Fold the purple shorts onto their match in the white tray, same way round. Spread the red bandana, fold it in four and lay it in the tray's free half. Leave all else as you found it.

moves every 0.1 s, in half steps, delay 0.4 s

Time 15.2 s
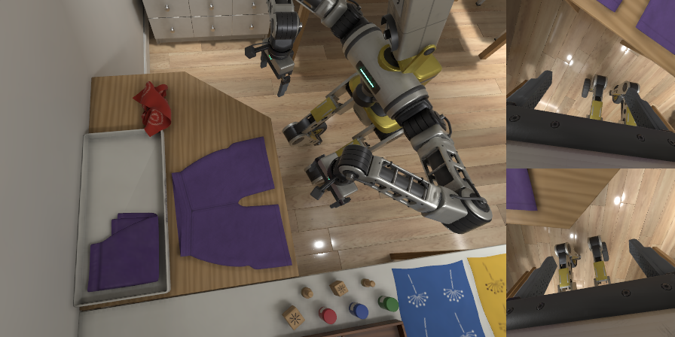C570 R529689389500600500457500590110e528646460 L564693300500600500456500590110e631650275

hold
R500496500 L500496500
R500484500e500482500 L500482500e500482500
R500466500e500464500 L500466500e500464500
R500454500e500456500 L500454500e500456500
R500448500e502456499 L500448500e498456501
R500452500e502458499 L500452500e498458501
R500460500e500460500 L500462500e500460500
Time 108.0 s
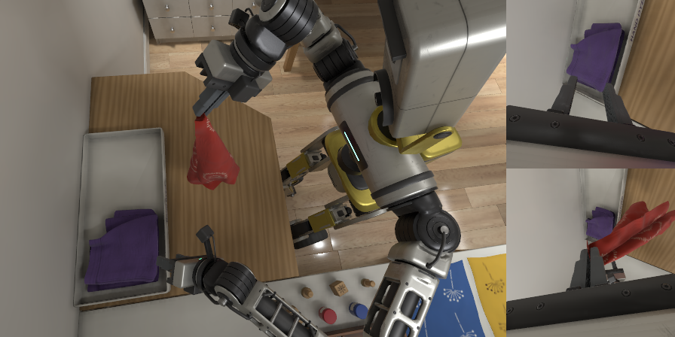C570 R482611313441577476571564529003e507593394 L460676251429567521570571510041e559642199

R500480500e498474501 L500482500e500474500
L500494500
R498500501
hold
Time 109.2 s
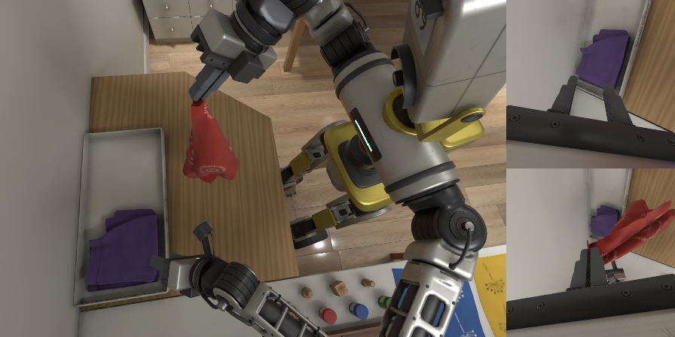C570 R482600313441577476571564529003e507580394 L460665251429567521570571510041e559630199

R499500503 B500500440
R501500502500502500500 B500500447
B500500460
R501498497 B500500478
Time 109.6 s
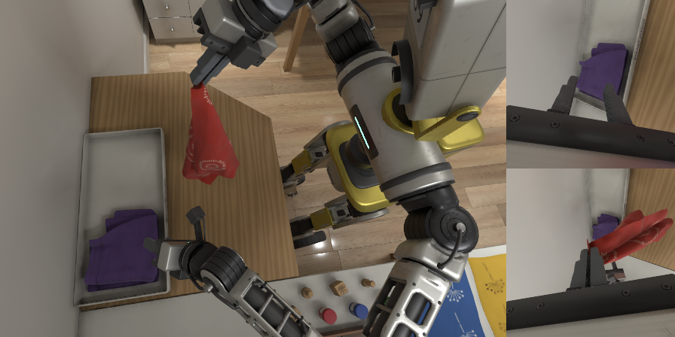C570 R482600323439577481573564523003e514580402 L455665263431567527571571503041e548630202

L501500497
R500500496 L501500494
hold
hold
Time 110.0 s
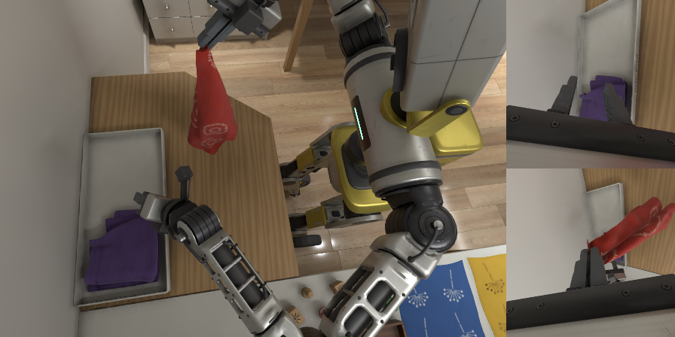C570 R484600341436577491576564510003e529580413 L447665286437568537570571492041e529630211

hold
hold
hold
hold
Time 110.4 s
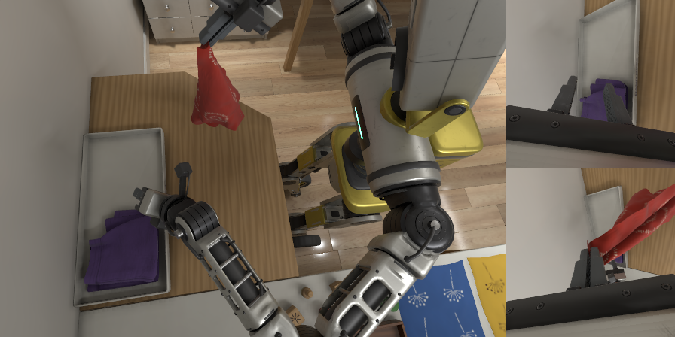C570 R484600341436577492576564509003e530580413 L447665287437567538570571491041e529630211

hold
hold
hold
hold
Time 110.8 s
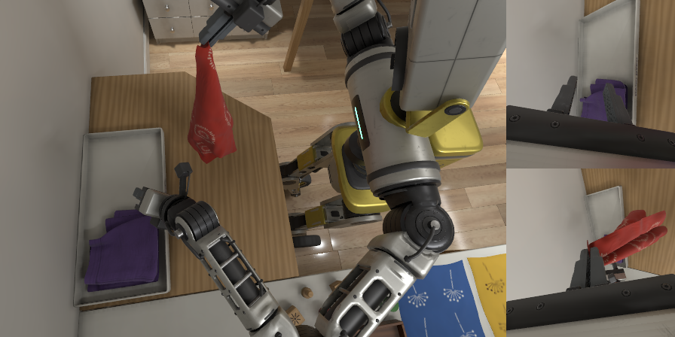C570 R484600341436577492576564509003e530580413 L447665287437567538570571491041e529630211

hold
hold
hold
hold
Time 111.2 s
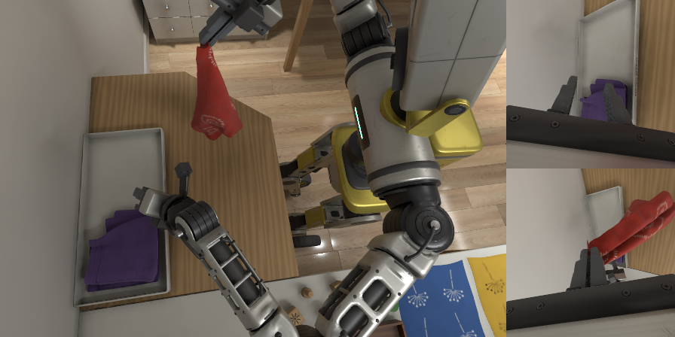C570 R484600341436577492576564509003e530580413 L447665287437567538570571491041e529630211

hold
hold
hold
hold
